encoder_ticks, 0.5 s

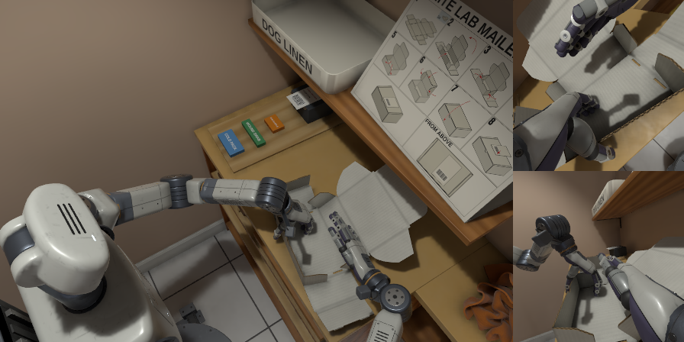R joints 44 43 -49 79 132 -62 -34, 540 -117 887, -40 72 -57, 66 65 36, 29, tips 56 104 74, 27 143 97, 4 153 102, -17 142 101, -40 123 85. L joints 49 13 -52 96 35 -98 38, 526 10 830, -27 9 -96, -91 30 29, 79, tips 15 -1 125, 22 -96 125, 4 -94 125, -12 -94 121, -28 -95 107. Torso joints 639. Base. Camera 189 -404 1894, 30 50 -81, 79 -60 -8
2552,2535,1491,2945,3554,1348,1664,29,56,104,74,27,143,97,4,153,102,-17,142,101,-40,123,85,2600,2200,1454,3146,2451,929,2480,79,15,-1,125,22,-96,125,4,-94,125,-12,-94,121,-28,-95,107,639,0,0,2048

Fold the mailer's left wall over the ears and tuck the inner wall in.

2567,2517,1492,2903,3574,1318,1690,30,56,104,75,27,143,98,4,153,103,-17,145,97,-40,122,86,2599,2195,1450,3123,2458,926,2473,55,15,-9,126,21,-89,126,4,-91,125,-12,-88,121,-27,-90,109,638,0,0,2048
